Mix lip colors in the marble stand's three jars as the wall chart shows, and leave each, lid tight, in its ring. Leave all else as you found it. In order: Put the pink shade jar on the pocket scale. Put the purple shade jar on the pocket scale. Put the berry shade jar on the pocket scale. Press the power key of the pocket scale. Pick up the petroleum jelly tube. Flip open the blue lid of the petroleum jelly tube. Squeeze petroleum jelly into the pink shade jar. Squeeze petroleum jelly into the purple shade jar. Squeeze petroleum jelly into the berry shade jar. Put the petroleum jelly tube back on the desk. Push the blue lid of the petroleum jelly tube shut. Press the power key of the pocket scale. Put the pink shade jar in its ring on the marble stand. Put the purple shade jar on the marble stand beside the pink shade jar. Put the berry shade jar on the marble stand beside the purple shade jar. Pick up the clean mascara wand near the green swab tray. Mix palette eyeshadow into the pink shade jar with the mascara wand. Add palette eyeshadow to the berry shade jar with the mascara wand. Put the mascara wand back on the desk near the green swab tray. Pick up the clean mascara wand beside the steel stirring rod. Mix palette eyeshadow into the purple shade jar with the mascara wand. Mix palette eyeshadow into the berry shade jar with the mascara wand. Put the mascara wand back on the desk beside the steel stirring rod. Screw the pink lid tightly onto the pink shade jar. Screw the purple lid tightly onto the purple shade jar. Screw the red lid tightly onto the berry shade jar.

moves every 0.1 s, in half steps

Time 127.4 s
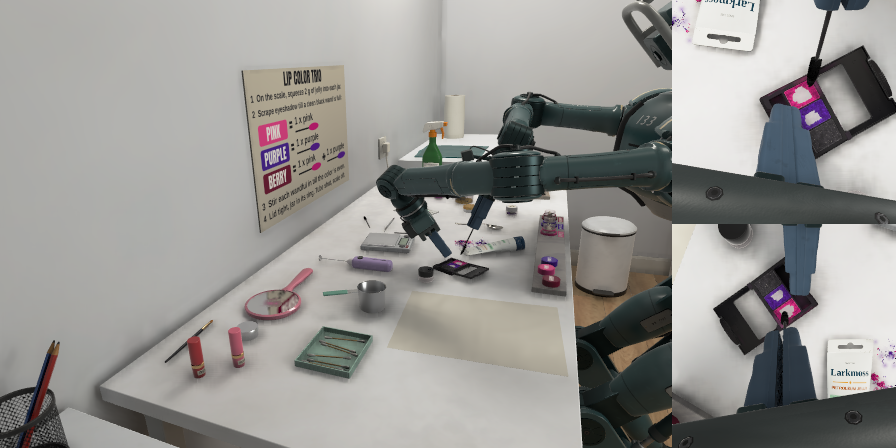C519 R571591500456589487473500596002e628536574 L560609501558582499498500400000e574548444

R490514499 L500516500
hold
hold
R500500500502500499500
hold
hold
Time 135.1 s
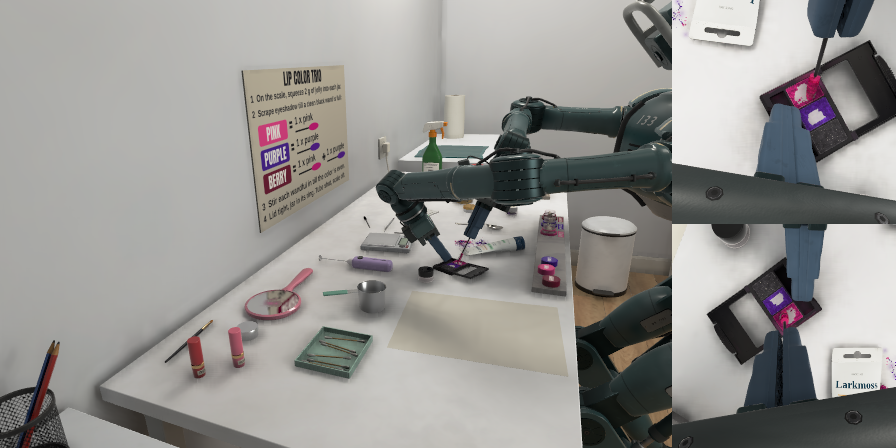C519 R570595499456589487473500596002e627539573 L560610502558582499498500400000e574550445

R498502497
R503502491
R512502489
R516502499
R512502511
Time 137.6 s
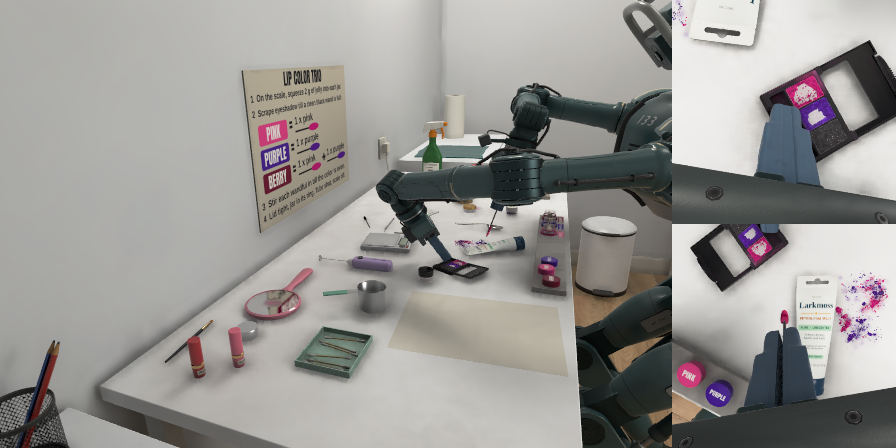C519 R591583511468594490473500596002e634531585 L560610502558582499498500400000e574550445

R608484561507500478500
R609488562506500477500
R610492564506500477500e555484554
R611500566508500476500
R605504560507500478500
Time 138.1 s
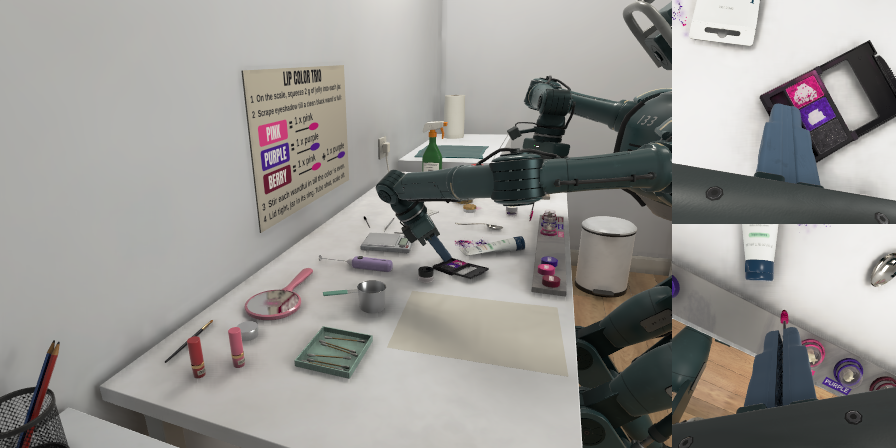C519 R620580528487599496473500596002e648527600 L560610502558582499498500400000e574550445

R585506549505500482500
R561506534506500487500
R531504518503500491500
hold
hold
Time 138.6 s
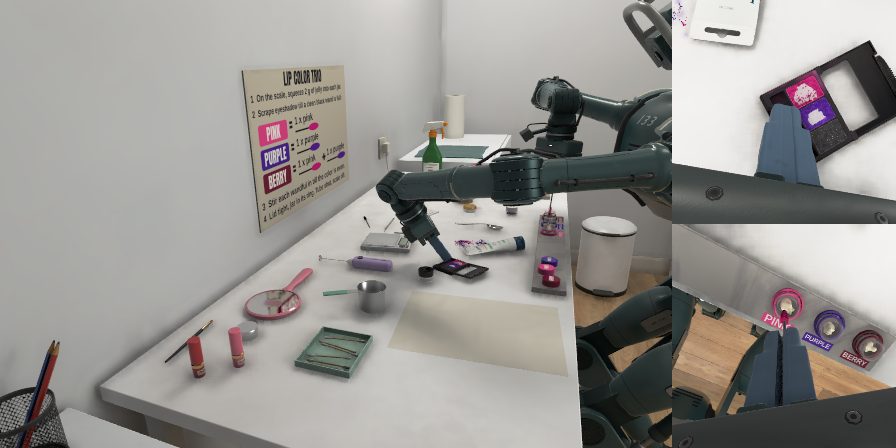C519 R631581534495600499473500596002e656528606 L560610502558582499498500400000e574550445

hold
hold
hold
R497502499
hold
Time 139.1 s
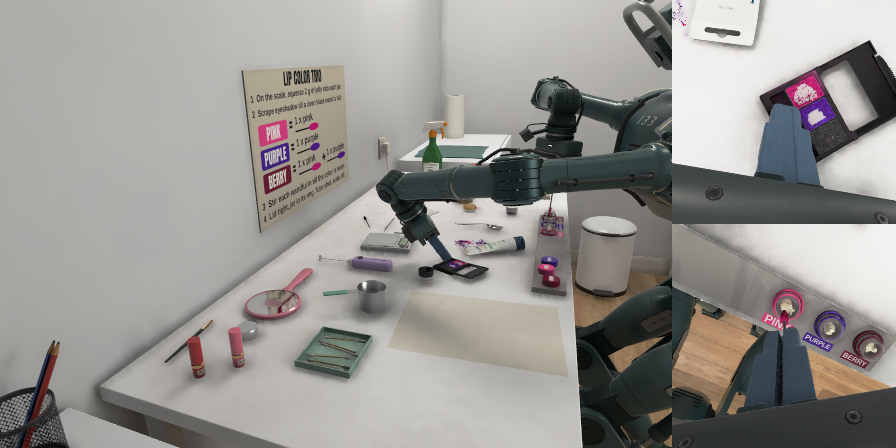C519 R631581534495600499473500596002e656528606 L560610502558582499498500400000e574550445

hold
hold
R506524506498500501500
R511544509
R507546507
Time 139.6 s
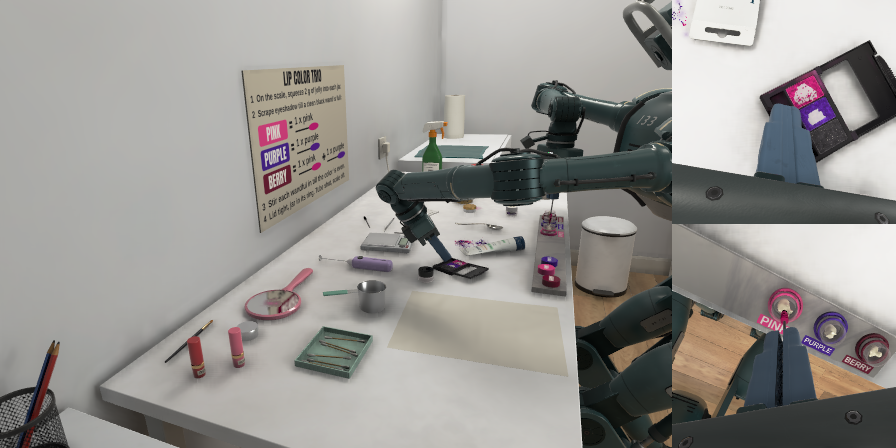C519 R632587535494600498473500596002e657531607 L560610502558582499498500400000e574550445

R501534502501500502500
R498518501
hold
hold
hold
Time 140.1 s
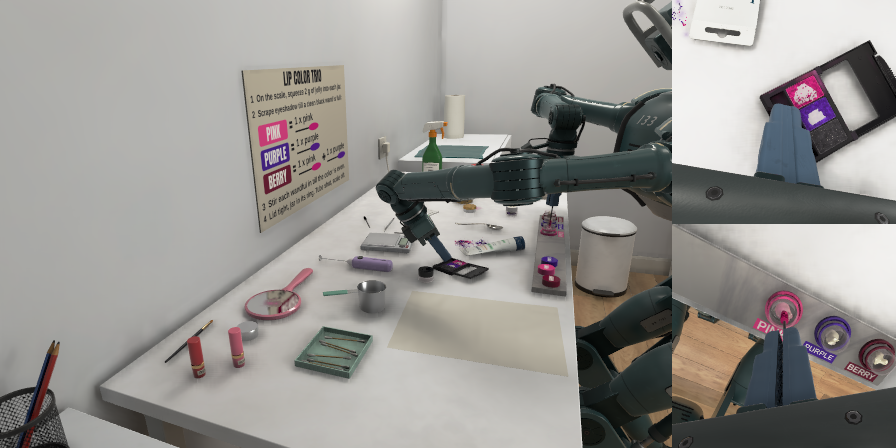C519 R632591535493600499473499596002e656533608 L560610502558582499498500400000e574550445

hold
R497502499
R497508499
R499512498
R500512500499500498500
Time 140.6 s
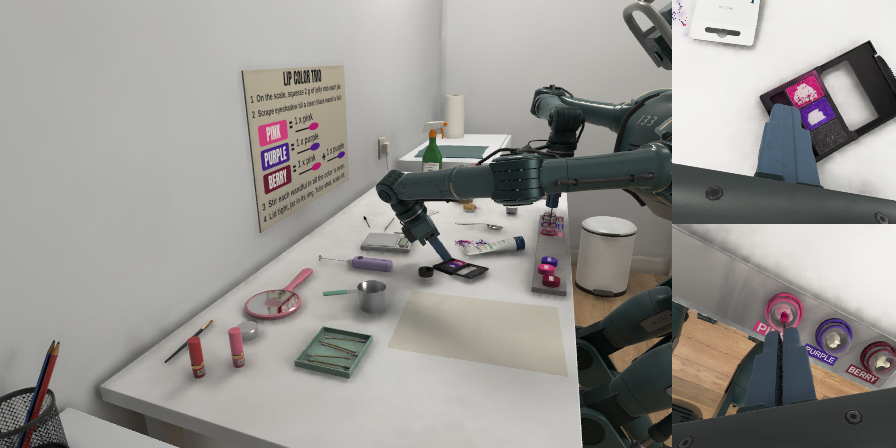C519 R632592535493600499473499596002e656534608 L560610502558582499498500400000e574550445

R498500501500500500500
hold
hold
R500502500499500498500
hold
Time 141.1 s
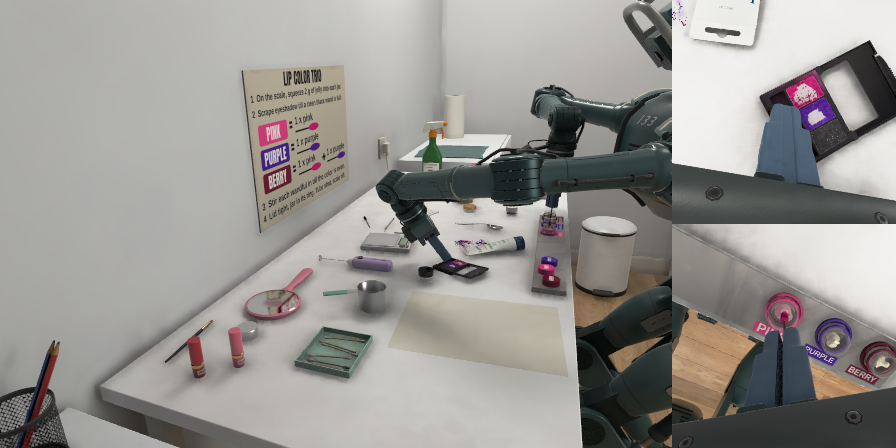C519 R632592535493600499473500596002e656534608 L560610502558582499498500400000e574550445

hold
hold
R493498504
R489498505
R492498496
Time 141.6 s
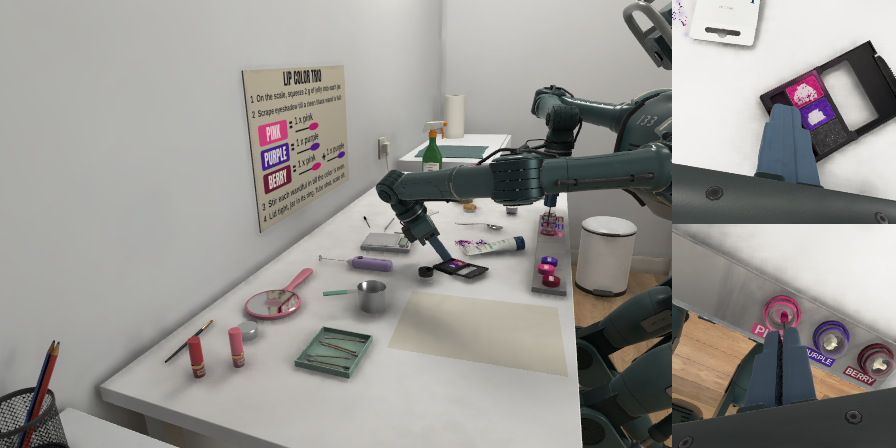C519 R631591535494600498473500596002e657534608 L560610502558582499498500400000e574550445

R500500486
R509500489
R516500499
R511500512
R501500519
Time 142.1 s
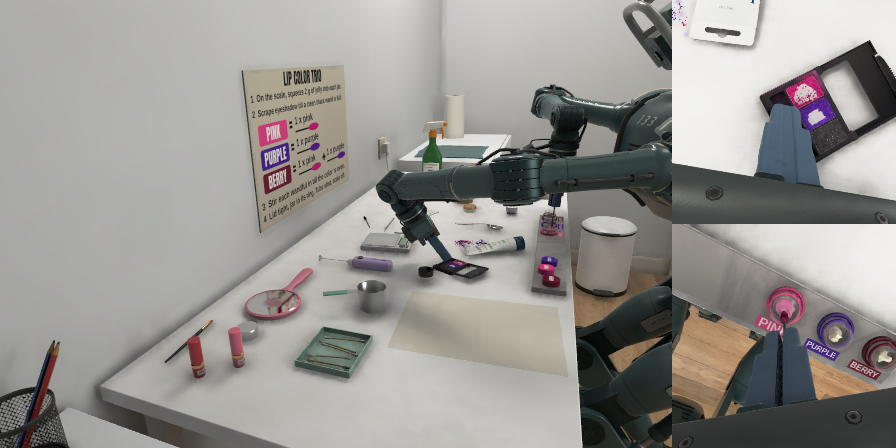C519 R634591535493600498473500596002e656534608 L560610502558582499498500400000e574550445

R487502513
R479502502
R487500487502500499500
R499500481
R511500488
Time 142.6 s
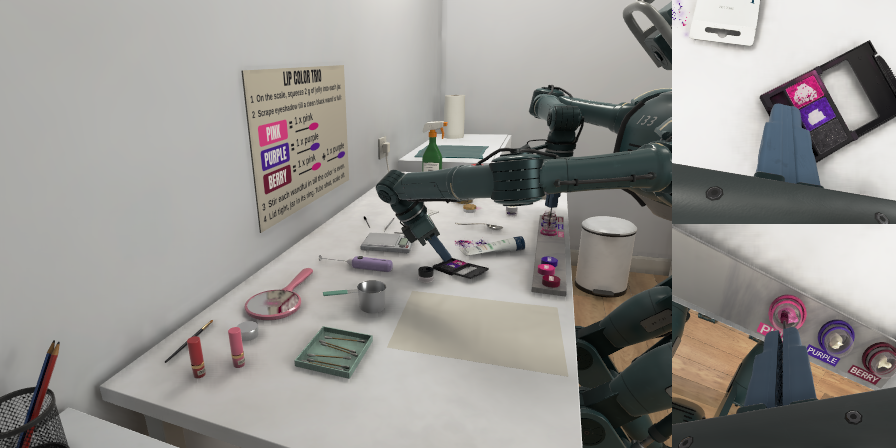C519 R632591534494600499473499596002e655534607 L560610502558582499498500400000e574550445

R516500502
R509500513
R499502517
R489502509
R483502499
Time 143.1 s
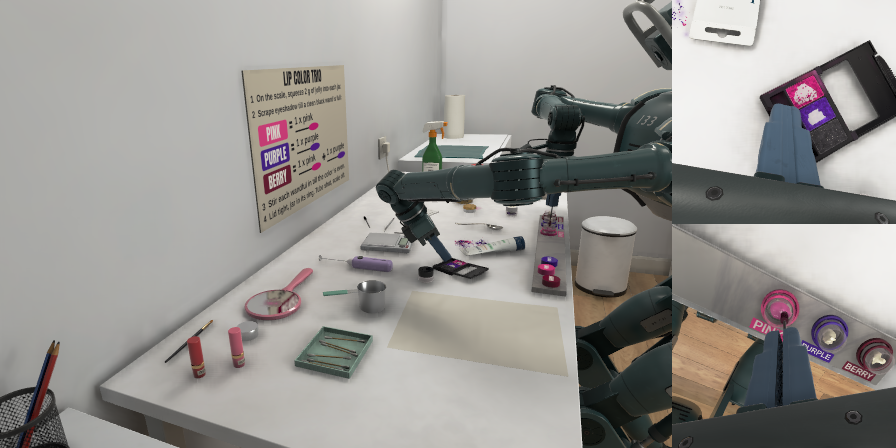C519 R632591536494600499473500596002e657534608 L560610502558582499498500400000e574550445

R489500491
R498500487
R506500491
R510500501
R507500510
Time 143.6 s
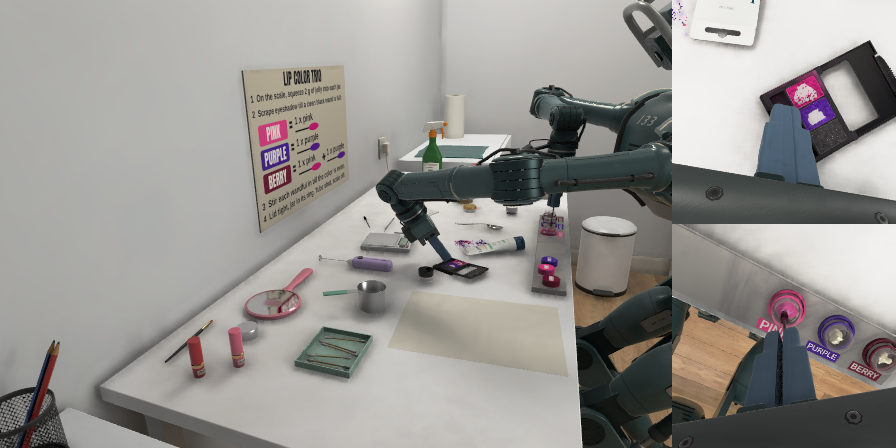C519 R633591534494600499473499596002e655534607 L560610502558582499498500400000e574550445

R499502513
R489502509
R484500501
R489500491
R499502484
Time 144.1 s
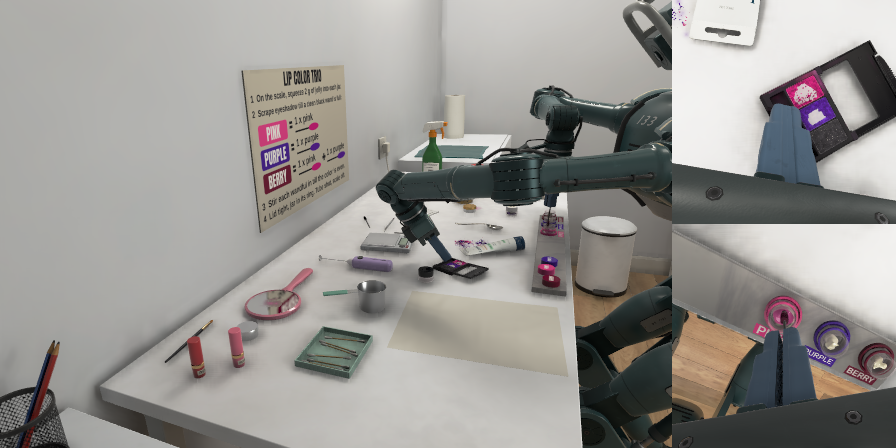C519 R631591535494600499473499596002e656535607 L560610502558582499498500400000e574550445

R511502488
R516500499
R511500512
R501500519
R487502513
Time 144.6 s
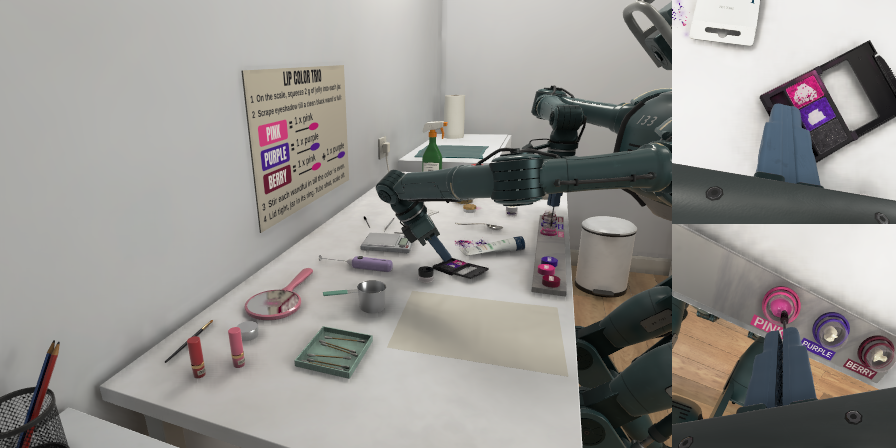C519 R633591536494600499473500596002e657535608 L560610502558582499498500400000e574550445

R479502502
R487500487
R499500481e481492486
R511500488e493488493
R517500501
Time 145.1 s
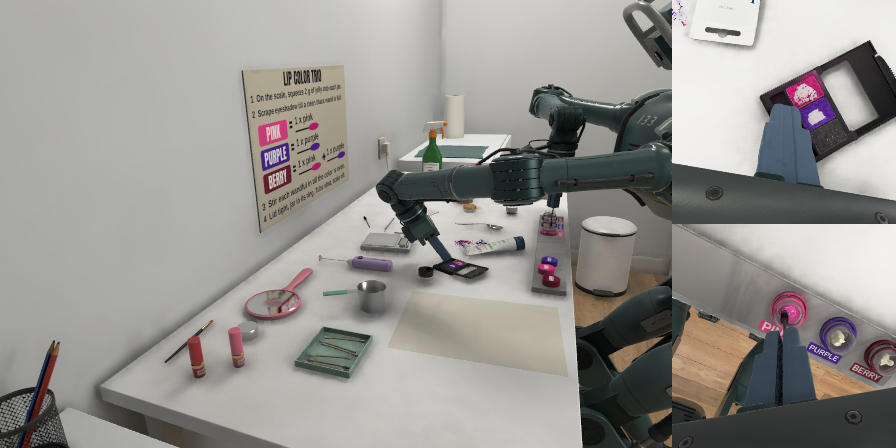C519 R633591534494600499473499596002e654534606 L560610502558582499498500400000e574550445

R509500513
R498500518
R488502511
R484502498
R488500489
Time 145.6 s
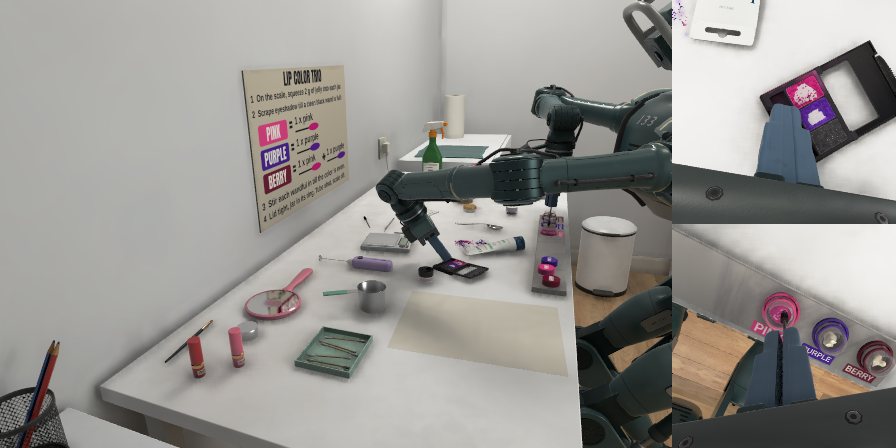C519 R632591535494600499473499596002e657534608 L560610502558582499498500400000e574550445

R497500488
R507500493
R512500499
R506500508
R499500513
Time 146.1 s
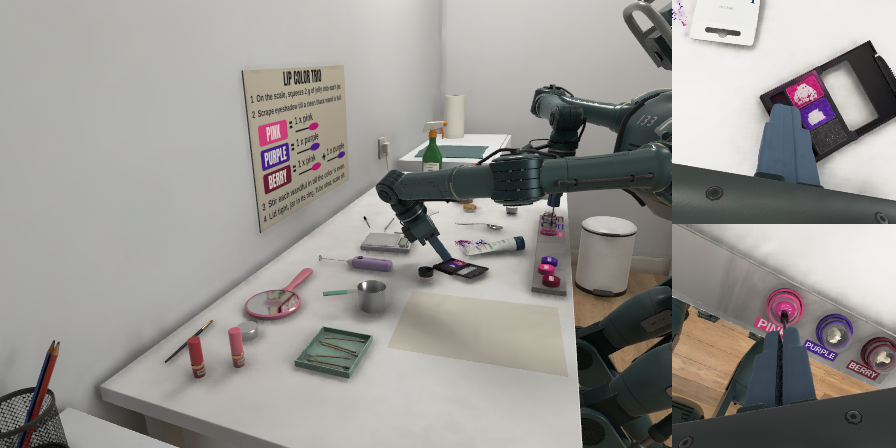C519 R633591535494600499473499596002e656534608 L560610502558582499498500400000e574550445

hold
R499502503
hold
hold
R489500502
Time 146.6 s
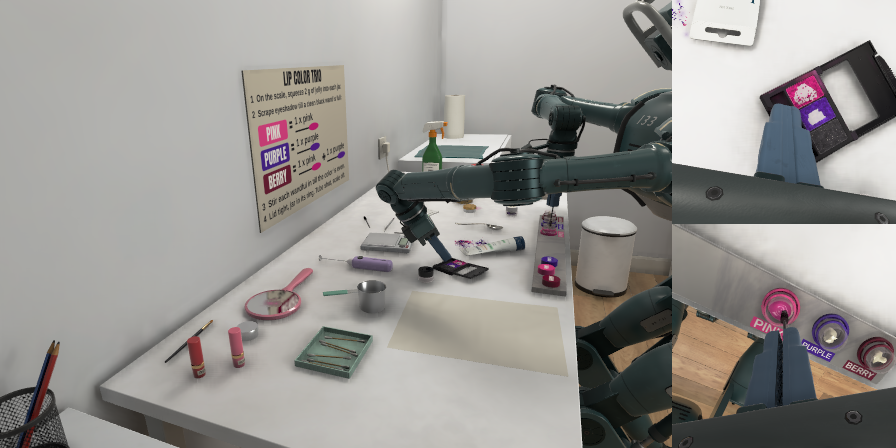C519 R633591536494600499473499596002e657534608 L560610502558582499498500400000e574550445

R483500499
R488500489
R498500482
R511500488
R517500501
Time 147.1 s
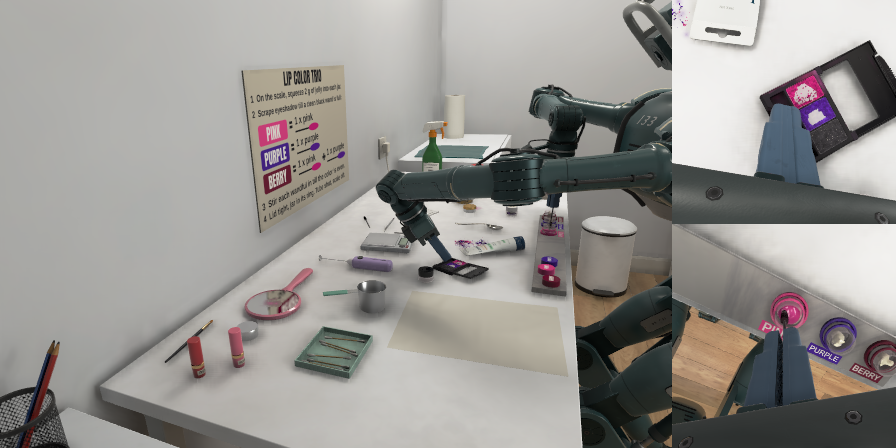C519 R633591533494600499473499596002e654534606 L560610502558582499498500400000e574550445

R511502512
R499502520
R487502513
R481500501
R487500487
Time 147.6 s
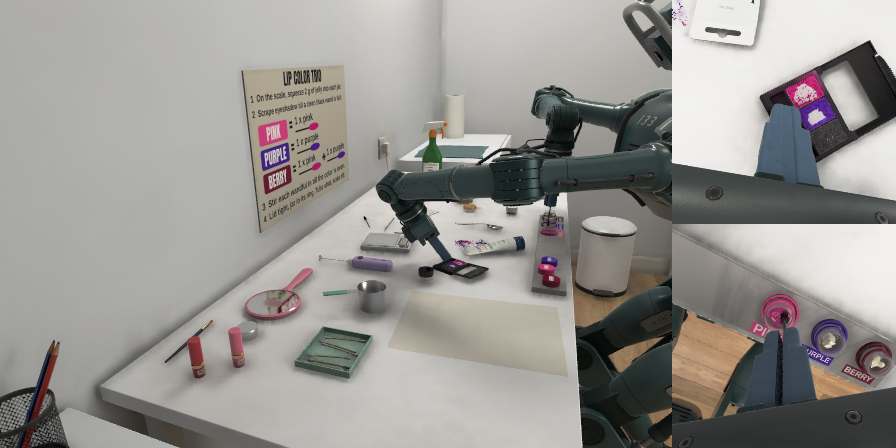C519 R631591536494600499473499596002e657535608 L560610502558582499498500400000e574550445

R498500482
R511500488
R517500501
R511502512
R499502517
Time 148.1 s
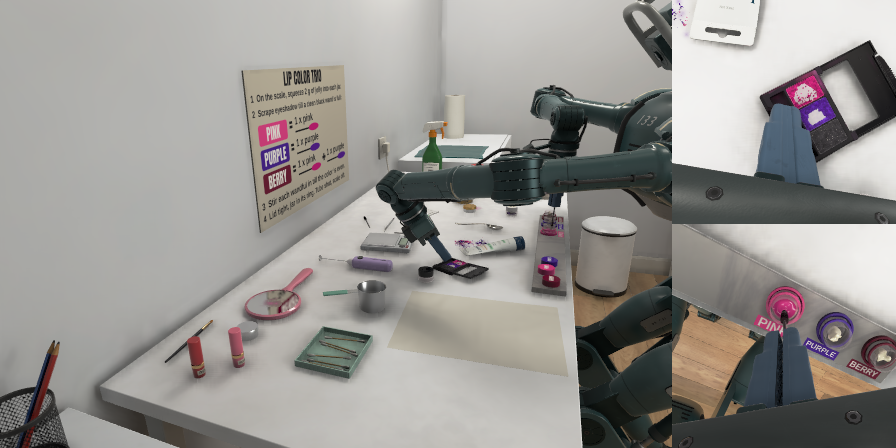C519 R634591535494600499473499596002e656534608 L560610502558582499498500400000e574550445

R488500511
R483500499
R489502491
R498502487
R506500491
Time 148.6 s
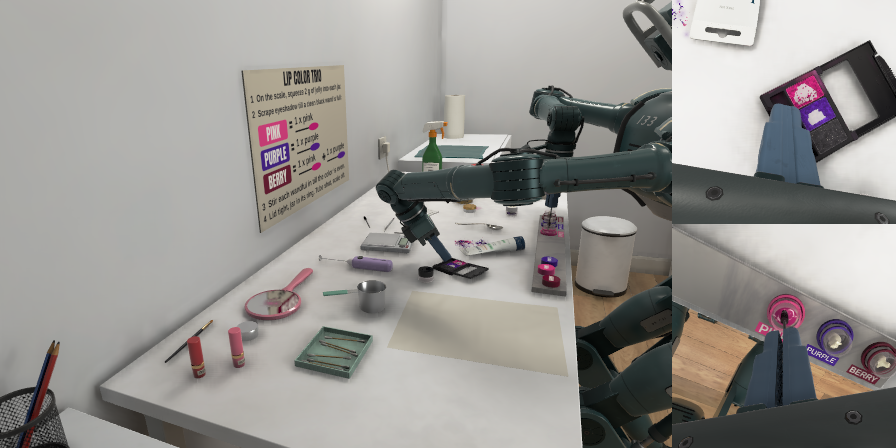C519 R632591534494600499473499596002e655535607 L560610502558582499498500400000e574550445

R512500499
R508500509
R499500513
R488500511
R482502502
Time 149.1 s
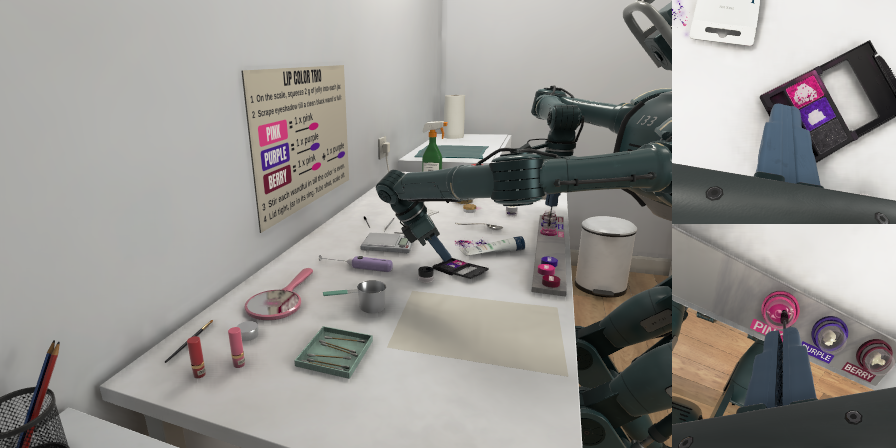C519 R632591536494600499473499596002e657535608 L560610502558582499498500400000e574550445

R489502491
R501500483
R511500488
R516500499
R511500512e518494512
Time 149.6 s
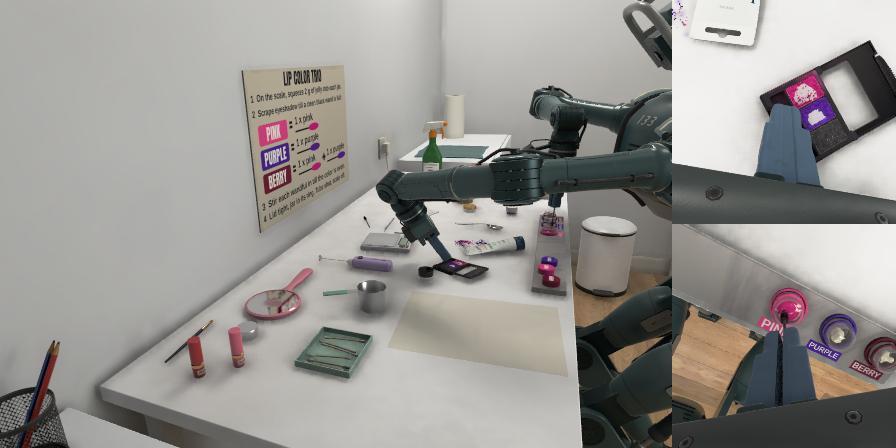C519 R634591534494600499473499596002e655535607 L560610502558582499498500400000e574550445

R499500520
R487502513
R479502502
R487500487
R499500481
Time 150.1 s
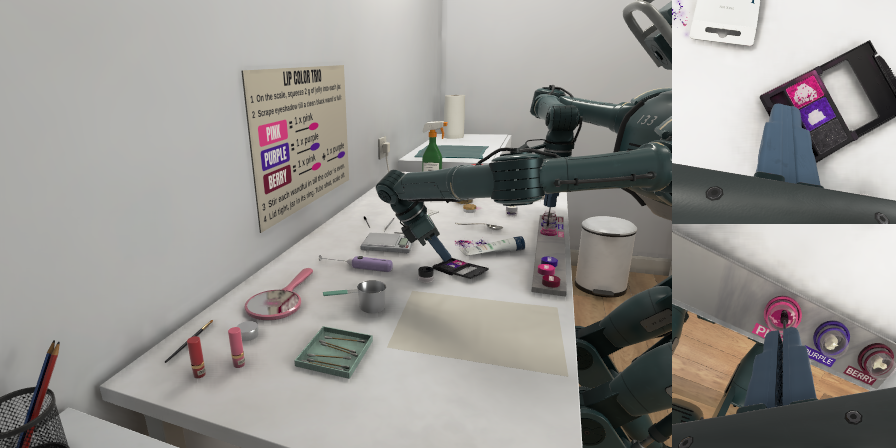C519 R631591535494600499473499596002e656534607 L560610502558582499498500400000e574550445

R511500488 L501516497
R516500499
R511500512 L501516497498500501500
R499502520
R488502511
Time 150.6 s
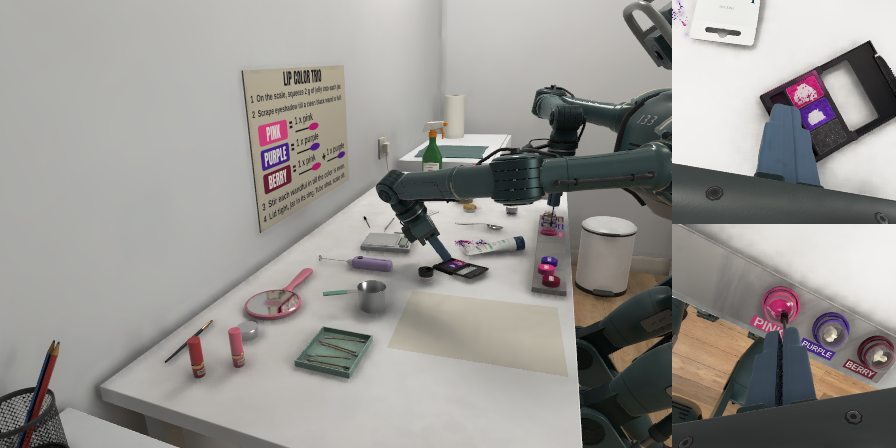C519 R633591536494600499473500596002e657534608 L560610502558582499498500400000e574550445

R482500498
R488500489
R498500487
R507502493
R512500499
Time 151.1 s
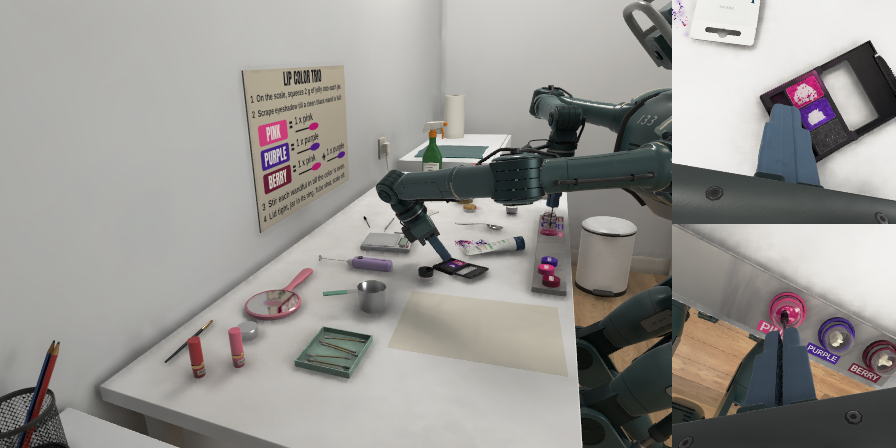C519 R633591534494600499473499596002e655534607 L560610502558582499498500400000e574550445

R506500508
R499500513
R498502511
hold
hold
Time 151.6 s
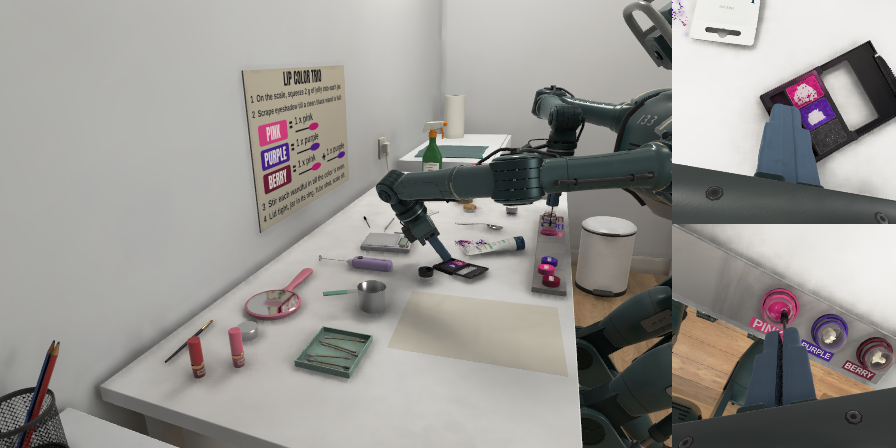C519 R633591536494600499473499596002e657535609 L560610502558582499498500400000e574550445

hold
hold
hold
R490500499
R483500497
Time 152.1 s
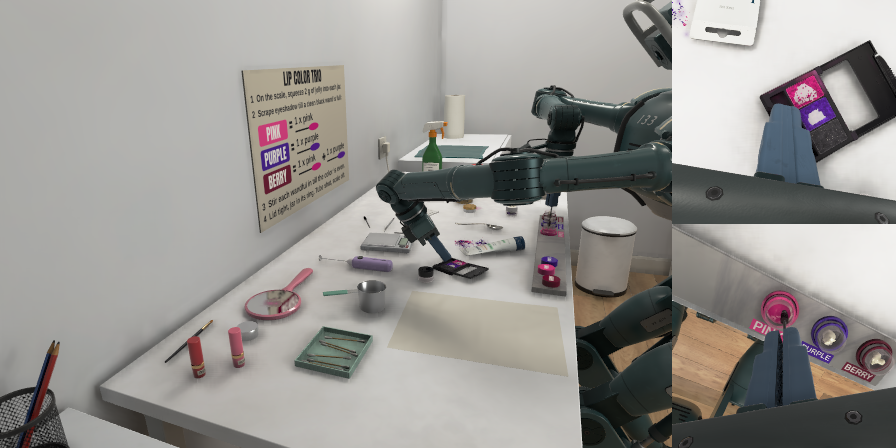C519 R632591536494600499473499596002e657535608 L560610502558582499498500400000e574550445

R488500489
R499502484
R509502489
R517500501
R511500512
